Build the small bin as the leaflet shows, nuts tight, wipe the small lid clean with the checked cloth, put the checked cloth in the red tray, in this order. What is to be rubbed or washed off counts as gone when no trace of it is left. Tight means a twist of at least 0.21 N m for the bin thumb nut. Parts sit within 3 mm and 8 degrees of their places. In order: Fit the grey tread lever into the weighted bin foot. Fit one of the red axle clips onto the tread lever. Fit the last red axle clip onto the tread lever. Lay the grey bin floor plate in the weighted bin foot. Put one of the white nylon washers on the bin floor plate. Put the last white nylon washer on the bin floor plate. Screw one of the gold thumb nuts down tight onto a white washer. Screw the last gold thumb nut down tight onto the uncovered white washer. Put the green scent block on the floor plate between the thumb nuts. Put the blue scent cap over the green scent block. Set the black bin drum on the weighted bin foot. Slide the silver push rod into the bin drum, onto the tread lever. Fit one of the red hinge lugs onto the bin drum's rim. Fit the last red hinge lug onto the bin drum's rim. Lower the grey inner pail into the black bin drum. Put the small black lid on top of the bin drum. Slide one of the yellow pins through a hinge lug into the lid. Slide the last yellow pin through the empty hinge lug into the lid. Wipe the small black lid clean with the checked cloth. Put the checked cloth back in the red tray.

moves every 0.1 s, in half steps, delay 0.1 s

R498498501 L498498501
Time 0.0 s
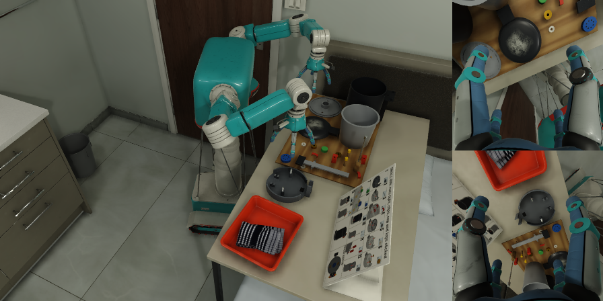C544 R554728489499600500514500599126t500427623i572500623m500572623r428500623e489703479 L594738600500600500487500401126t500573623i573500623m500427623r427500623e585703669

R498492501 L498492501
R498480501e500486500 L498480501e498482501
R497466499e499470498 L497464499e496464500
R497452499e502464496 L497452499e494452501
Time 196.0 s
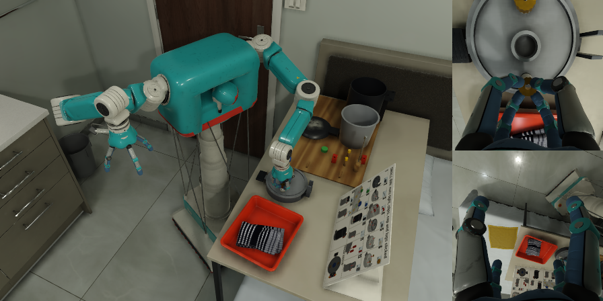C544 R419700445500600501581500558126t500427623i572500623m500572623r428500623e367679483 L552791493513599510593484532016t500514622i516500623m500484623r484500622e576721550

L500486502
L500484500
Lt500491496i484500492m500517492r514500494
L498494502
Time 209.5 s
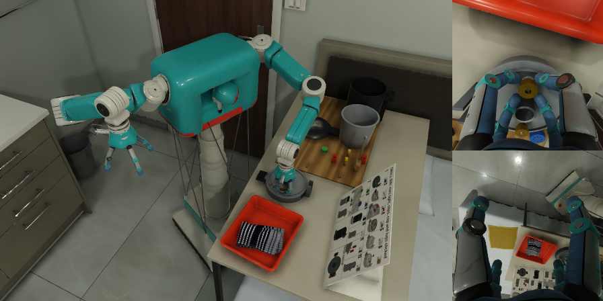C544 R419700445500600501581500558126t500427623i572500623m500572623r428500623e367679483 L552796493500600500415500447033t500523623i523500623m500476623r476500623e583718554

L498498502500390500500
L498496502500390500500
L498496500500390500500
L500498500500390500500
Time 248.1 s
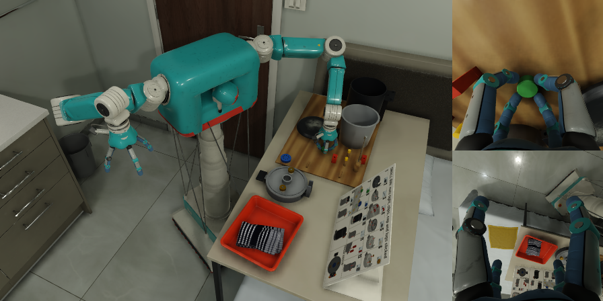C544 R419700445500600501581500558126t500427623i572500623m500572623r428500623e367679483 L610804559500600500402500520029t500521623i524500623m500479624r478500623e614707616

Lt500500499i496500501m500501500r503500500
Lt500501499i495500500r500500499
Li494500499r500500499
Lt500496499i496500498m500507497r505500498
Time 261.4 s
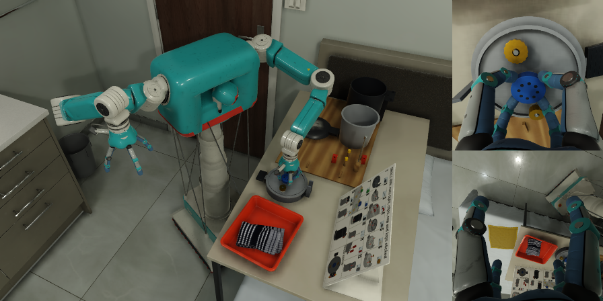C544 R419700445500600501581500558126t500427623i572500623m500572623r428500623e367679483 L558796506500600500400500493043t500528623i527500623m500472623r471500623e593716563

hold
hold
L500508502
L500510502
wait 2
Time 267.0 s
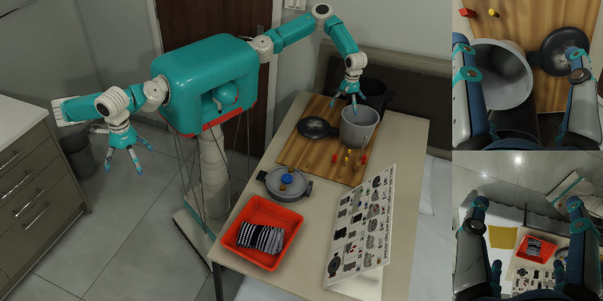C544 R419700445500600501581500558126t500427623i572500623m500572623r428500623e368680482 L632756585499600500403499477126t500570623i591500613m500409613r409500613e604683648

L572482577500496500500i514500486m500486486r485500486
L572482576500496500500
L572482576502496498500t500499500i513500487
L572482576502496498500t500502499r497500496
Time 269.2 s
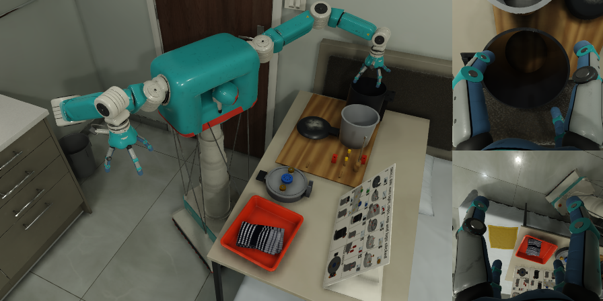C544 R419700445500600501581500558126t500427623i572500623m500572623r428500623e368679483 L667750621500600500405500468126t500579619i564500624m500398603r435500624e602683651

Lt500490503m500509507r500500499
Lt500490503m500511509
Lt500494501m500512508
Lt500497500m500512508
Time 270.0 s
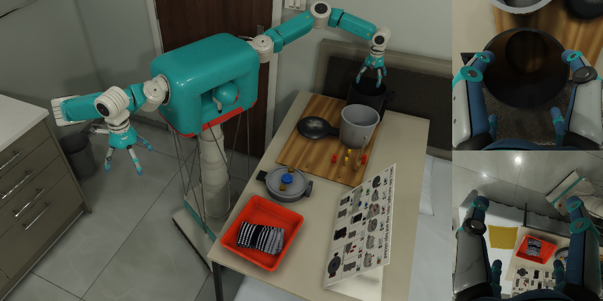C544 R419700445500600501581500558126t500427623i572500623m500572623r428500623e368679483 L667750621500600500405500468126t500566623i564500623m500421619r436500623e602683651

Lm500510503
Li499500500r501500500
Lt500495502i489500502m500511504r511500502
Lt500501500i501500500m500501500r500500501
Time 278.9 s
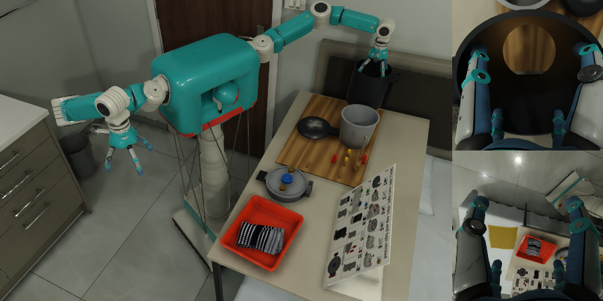C544 R419700445500600501581500558126t500427623i572500623m500572623r428500623e368679483 L669738622500600501405500468126t500579617i575500623m500428625r425500623e603682650

L476418476t500530475i521500477m500476476r478500477
L458434456i521500477m500476476r478500477
L440458437i521500477m500476476r478500477
L429478426t500530476i521500477m500476476r478500477
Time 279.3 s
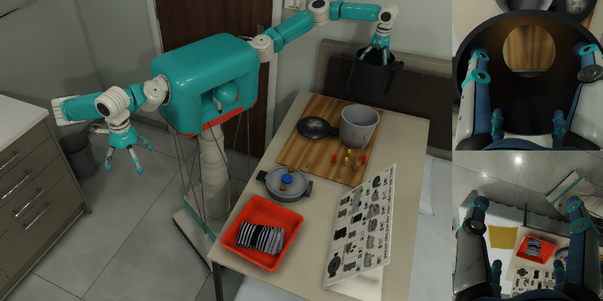C544 R419700445500600501581500558126t500427623i572500623m500572623r428500623e368679483 L664721617500600501405500468126t500579617i575500623m500428625r425500623e601679650

L424490423i521500477m500476476r478500477
L424494425t500529476i521500477m500476476r478500477
L422498425i521500477m500475476r478500477
L422500423t500528477i521500478m500475476r478500478
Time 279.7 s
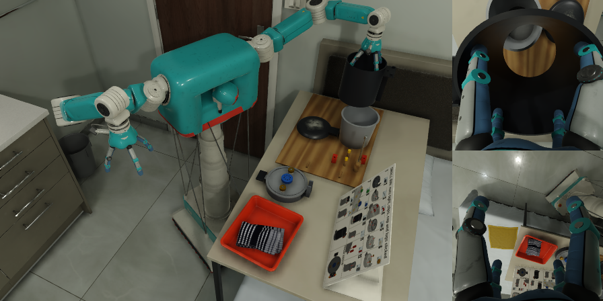C544 R419700445500600501581500558126t500427623i572500623m500572623r428500623e368679483 L649719601500600501405501468126t500580618i575500623m500429625r425500623e600678652

L424502423i521500477m500475475r478500477
L424504423i521500478m500475476r478500478e513494473
L424506423t500527478i521500477m500475476r478500477e515492466
L424506423i521500477m500475475r478500477
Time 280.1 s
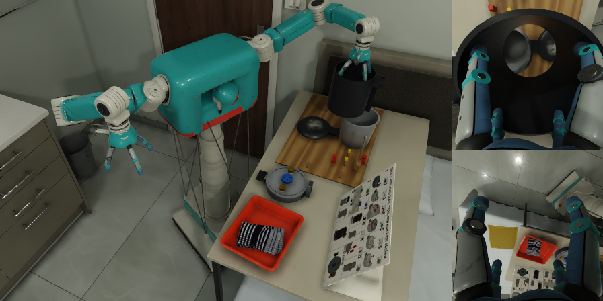C544 R419700445500600501581500558126t500427623i572500623m500572623r428500623e367679483 L632720584500600501405500468126t500580618i575500623m500429625r425500623e602677648

L424508425500498500500t500527479i521500477m500475476r478500477
L426508425i521500477m500475475r478500477
L426508425i521500477m500475476r478500477
L424510425i521500477m500475475r478500477
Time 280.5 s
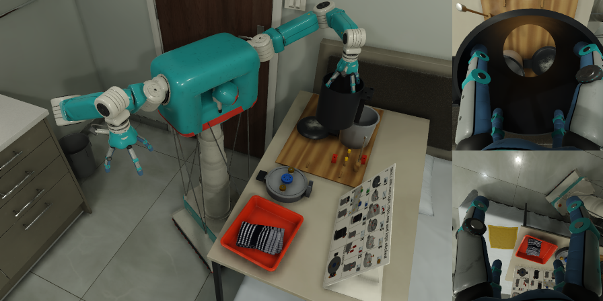C544 R419700445500600501581500558126t500427623i572500623m500572623r428500623e367679483 L616723567500600501406501467126t500580618i575500623m500429625r425500623e606677637

L424512425i521500477m500475475r478500477
L424512425i521500477m500475476r478500477e510498421
L424514425t500527478i521500478m500475476r478500478e506498415
L425514427i521500478m500475476r478500478e502500411
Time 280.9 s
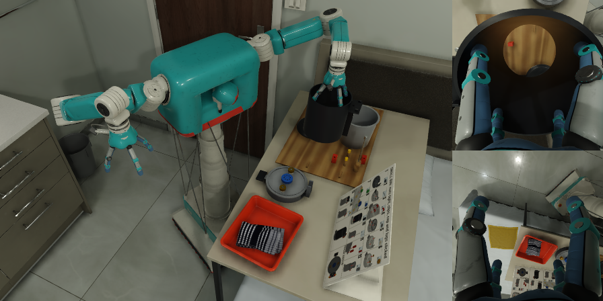C544 R419700445500600501581500558126t500427623i572500623m500572623r428500623e367679483 L600727550500600501406501467126t500580618i575500623m500429625r425500623e610677620

L427516427i521500477m500475475r478500477e495502406
L427518427t500527477i521500477m500475475r478500477
L427518427t500528477i521500477m500475475r478500477
L427520427i521500477m500475476r478500477
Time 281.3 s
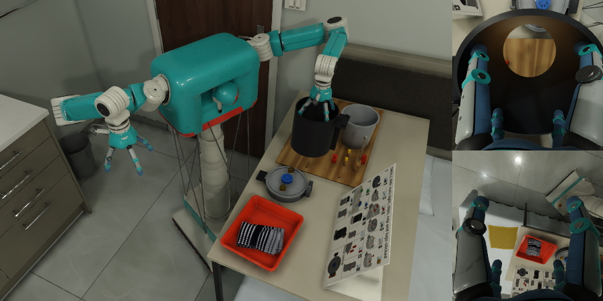C544 R419700445500600501581500558126t500427623i572500623m500572623r428500623e367679483 L584731533500600501405501467126t500580618i575500623m500429625r425500623e609678600

L427524427i521500477m500475476r478500477
L429528430i521500478m500475476r478500478
L429534430i521500477m500475476r478500477
L438542440t500527477i521500477m500475475r478500477
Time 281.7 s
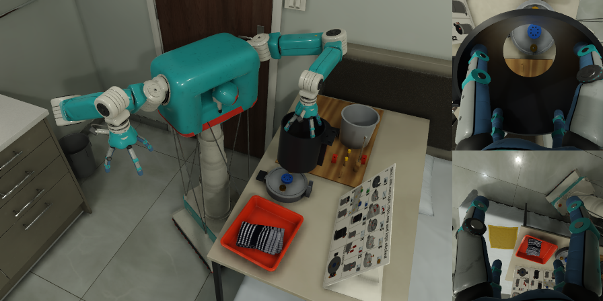C544 R419700445500600501581500558126t500427623i572500623m500572623r428500623e367679483 L569737517500600501405501467126t500580618i575500623m500429625r425500623e603681579

L454550456t500527478i521500478m500475476r478500478e469524445
L471544475i521500477m500475476r478500477e481520468
L487520491i521500477m500475475r478500477e491508485
Li521500477m500475475r478500477
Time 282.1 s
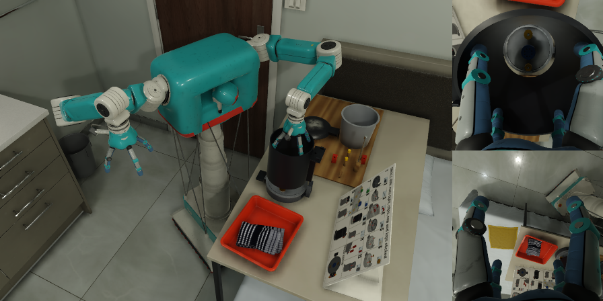C544 R419700445500600501581500558126t500427623i572500623m500572623r428500623e367679483 L559748506500600501405501467126t500580618i575500623m500429625r425500623e596687566

Li521500477m500475476r478500477
L500494502500498500500i521500477m500475476r478500477
Li521500478m500475476r478500478
Li521500478m500475476r478500478
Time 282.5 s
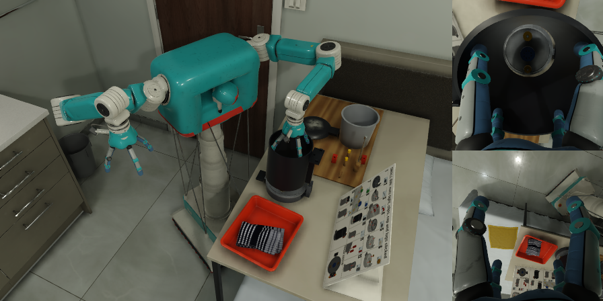C544 R419700445500600501581500558126t500427623i572500623m500572623r428500623e367679483 L558749506500600501406501467126t500580618i575500623m500429625r425500623e596687566

L498498502t500527477i521500477m500475475r478500477
L503508506498502498500t500528477i521500477m500475475r478500477
L505516508498502496500i521500477m500475475r478500477
L503510506498500496500i521500477m500475475r478500477
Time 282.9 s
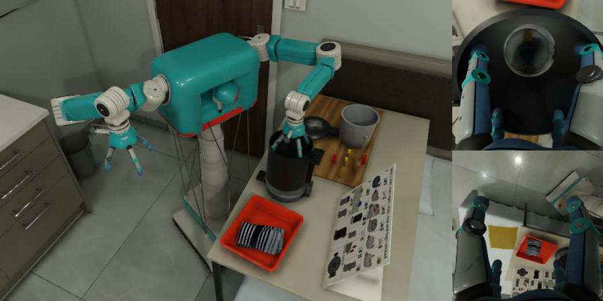C544 R419700445500600501581500558126t500427623i572500623m500572623r428500623e367679483 L558750506501600501406501467126t500580617i575500623m500429625r425500623e596687566

L498500504i521500477m500475476r478500477
Li521500477m500475475r478500477
Li521500477m500475475r478500477
Lt500528478i521500477m500475476r478500477
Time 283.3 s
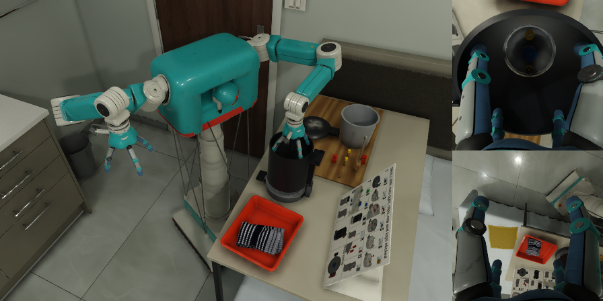C544 R419700445500600501581500558126t500427623i572500623m500572623r428500623e367679483 L559752507502600500406502467126t500580618i575500623m500429625r425500623e597688567

L500496500t500527478i521500477m500475475r478500477
L500498500500500500500t500527478i521500477m500475476r478500477
L500502500i521500478m500475476r478500478
L500506500i521500477m500475475r478500477
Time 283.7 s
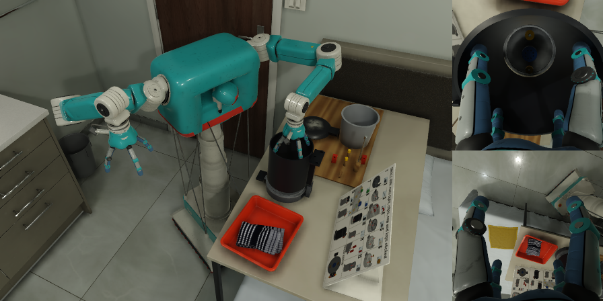C544 R419700445500600501581500558126t500427623i572500623m500572623r428500623e367679483 L559752507502600500406502467126t500580620i575500623m500429625r425500623e597688567

L500508502t500527475i521500478m500475476r478500478
L498506502t500527474i521500477m500475475r478500477
L498504502t500527474i521500478m500475476r478500478
Li521500478m500475476r478500478
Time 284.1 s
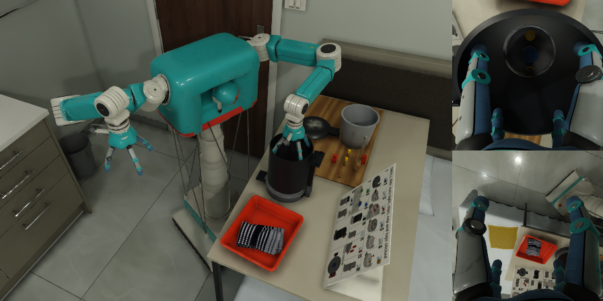C544 R419700445500600501581500558126t500427623i572500623m500572623r428500623e367679483 L559754507503600499406502467126t500580617i575500623m500429625r425500623e597689566

Li521500477m500475476r478500477
L502502500502500502500i522500477m500475475r478500477
Li522500477m500475476r478500477
Li522500477m500475475r478500477
Li522500477m500475475r478500477
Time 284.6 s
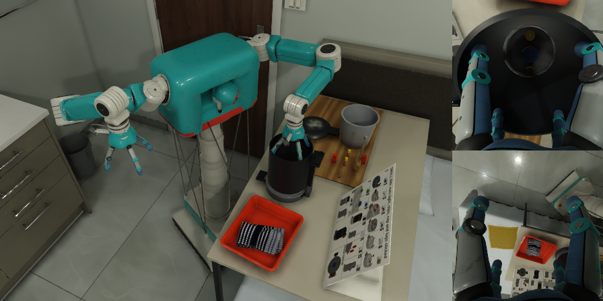C544 R419700445500600501581500558126t500427623i572500623m500572623r428500623e367679483 L559754507503600500406502467126t500580616i575500623m500429625r425500623e596689566

L502500502i522500477m500475475r478500477
L502500502502500504500t500527479i522500478m500475476r478500478
Li522500477m500475475r478500477
L500500502502498502500i522500477m500475475r478500477
L500500502502496502500i522500477m500475475r478500477
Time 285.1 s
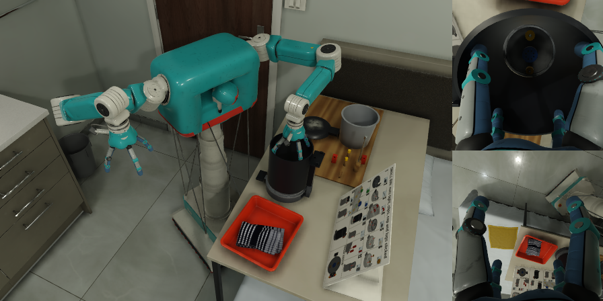C544 R419700445500600501581500558126t500427623i572500623m500572623r428500623e367679483 L559754507502600500406502467126t500580616i575500623m500429625r425500623e597689566

L500500502502496502500t500527479i522500478m500475476r478500478
Li522500477m500475475r478500477
Li522500478m500475476r478500478
L500502504502502502500i522500478m500475476r478500478
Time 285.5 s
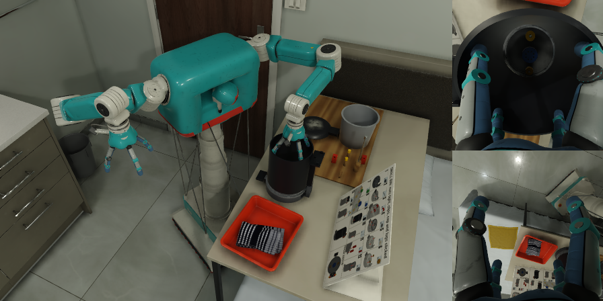C544 R419700445500600501581500558126t500427623i572500623m500572623r428500623e367679483 L559754507502600500406501465126t500580617i575500623m500429625r425500623e597689566

Lt500527479i522500478m500475476r478500478
L500500502502502502500i522500477m500475475r478500477
L500500500504504502500i522500477m500475475r478500477
Li522500477m500475475r478500477
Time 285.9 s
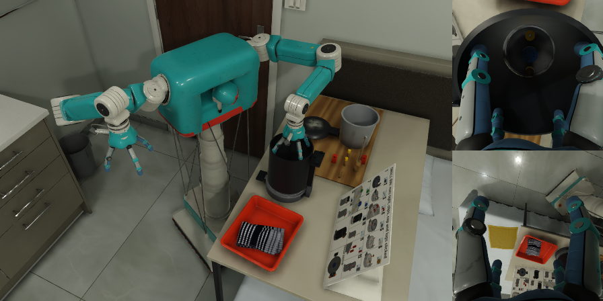C544 R419700445500600501581500558126t500427623i572500623m500572623r428500623e367679483 L559754507502600500406502467126t500580618i575500623m500429625r425500623e597689567

L500502500502504502500i522500477m500475475r478500477
Li522500477m500475475r478500477
L498502502500500502500i522500477m500475475r478500477
L498502500500496502500i522500477m500475475r478500477
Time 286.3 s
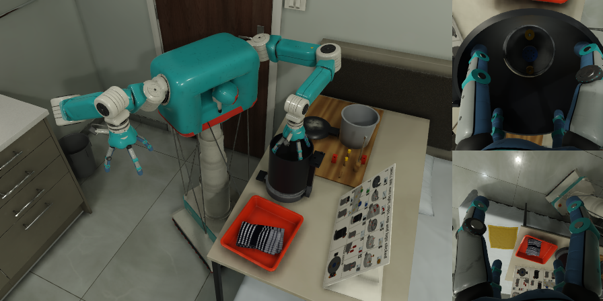C544 R419700445500600501581500558126t500427623i572500623m500572623r428500623e367679483 L559754507502600500405502469126t500580618i575500623m500429625r425500623e597689566

L500502500t500527478i522500477m500475475r478500477
L500504500502498502500i522500477m500475475r478500477
L500508502i522500477m500475475r478500477
L502510502i522500477m500475475r478500477
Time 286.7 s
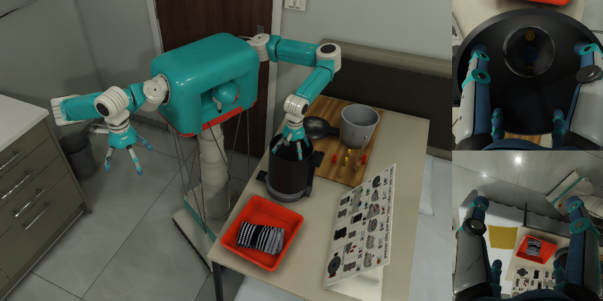C544 R419700445500600501581500558126t500427623i572500623m500572623r428500623e367679483 L559754507502600500406502467126t500580617i575500623m500429625r425500623e597689566

Lt500527478i522500477m500475475r478500477
Li522500477m500475475r478500477
Lt500527478i521500477m500475475r478500477
Li521500478m500475476r478500477
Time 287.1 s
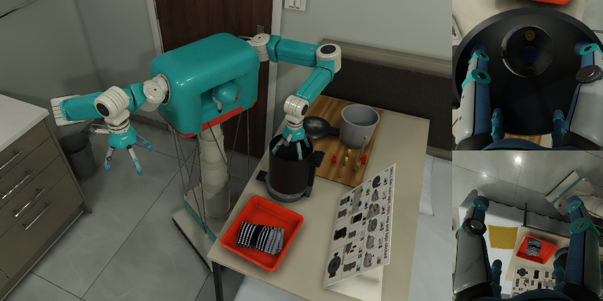C544 R419700445500600501581500558126t500427623i572500623m500572623r428500623e367679483 L559755507502600500406502467126t500580617i575500623m500429625r426500624e597690566

L500496500504498504500i521500478m500475476r478500477
L500486500505498508500i521500478m500475476r478500477
L500482500505498510500i521500478m500475476r478500477
Li521500477m500475475r478500477
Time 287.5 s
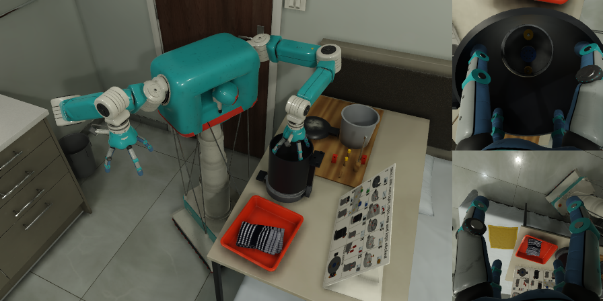C544 R419700445500600501581500558126t500427623i572500623m500572623r428500623e367679483 L559754507499600502406500466126t500580617i575500623m500429625r426500624e597690566

Li521500477m500475475r478500477
Li521500477m500475475r478500477
L498494500t500527477i521500477m500475475r478500477
Li521500477m500475475r478500477
L498490502498502498500i521500477m500475475r478500477
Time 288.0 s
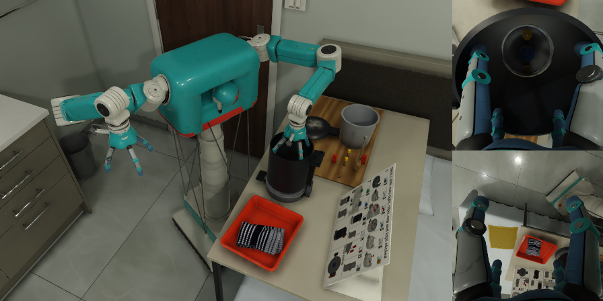C544 R419700445500600501581500558126t500427623i572500623m500572623r428500623e367679483 L559753507497600503406499466126t500580617i575500623m500429625r426500624e597690566

L498492502498504496500i521500478m500475476r478500477
L498498502i521500478m500475476r478500477
L498506502i521500477m500475475r478500477
L500508502t500527478i521500477m500475475r478500477
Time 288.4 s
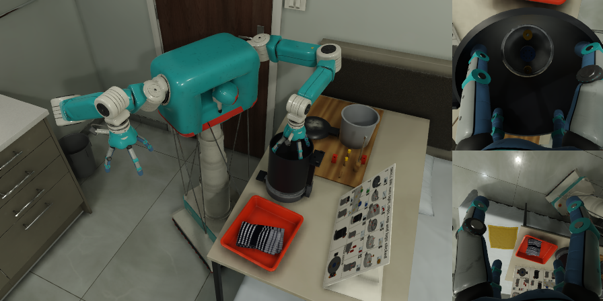C544 R419700445500600501581500558126t500427623i572500623m500572623r428500623e367679483 L559753507499600502405500467126t500580617i575500623m500429625r426500624e597690566

L500506502i521500477m500475475r478500477
Li521500477m500475475r478500477
Li521500477m500475475r478500477
Lt500527478i521500477m500475475r478500477
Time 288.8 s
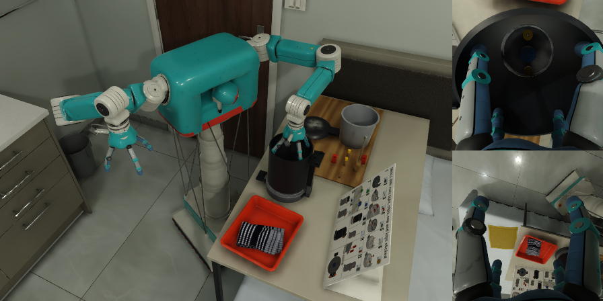C544 R419700445500600501581500558126t500427623i572500623m500572623r428500623e367679483 L559754507500600501405500467126t500580617i575500623m500429625r426500624e597690566

Li521500477m500475475r478500477
Li521500477m500475475r478500477
L502500500500500502500i521500477m500475475r478500477
L502498502t500527478i521500477m500475475r478500477
L502498502500498504500i521500477m500475475r478500477
Li521500477m500475475r478500477
L500500502502498502500i521500477m500475475r478500477
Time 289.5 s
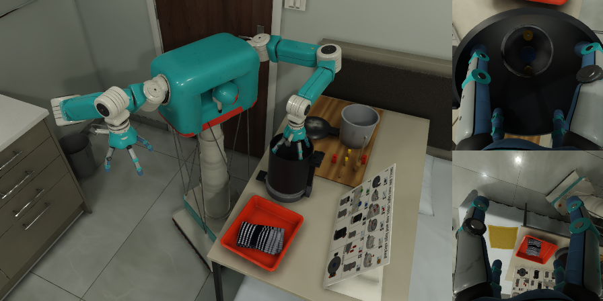C544 R419700445500600501581500558126t500427623i572500623m500572623r428500623e367679483 L560754507499600501406499467126t500580617i575500623m500429625r426500624e597690567

L498500502502496500500t500527478i521500477m500475475r478500477
Li521500477m500475475r478500477
L500500502502498502500i521500477m500474475r478500477
Li521500477m500474475r478500477
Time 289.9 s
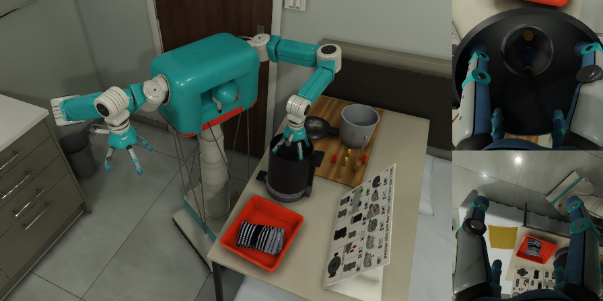C544 R419700445500600501581500558126t500427623i572500623m500572623r428500623e367679483 L559754507499600501406499465126t500580617i575500623m500429625r426500624e597690567

L500500502502500502500i521500477m500474475r478500477
L500500502502502502500t500527478i521500477m500474475r478500477
L500500500502504502500i521500477m500475475r478500477
L500500500502504502500i521500477m500475475r478500477
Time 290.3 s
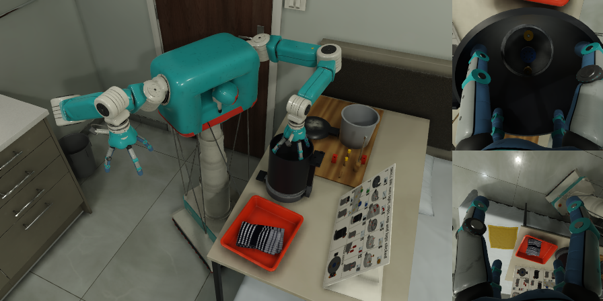C544 R419700445500600501581500558126t500427623i572500623m500572623r428500623e367679483 L559754507499600501406499466126t500580617i575500623m500429625r426500624e597690567

L500500500502504502500i521500477m500475475r478500477
Lt500527478i521500477m500475475r478500477
L498500500500504502500i521500477m500475475r478500477
L498500500500504502500i521500477m500475475r478500477
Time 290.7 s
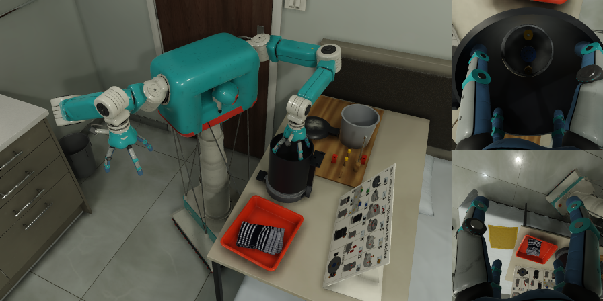C544 R419700445500600501581500558126t500427623i572500623m500572623r428500623e367679483 L560754507499600502405500468126t500580617i575500623m500429625r426500624e597690567

L498500500500504502500t500527478i521500477m500475475r478500477
Li521500477m500475475r478500477
L498500498500500504500t500527478i521500477m500475475r478500477
L500500498500498504500i521500477m500475475r478500477
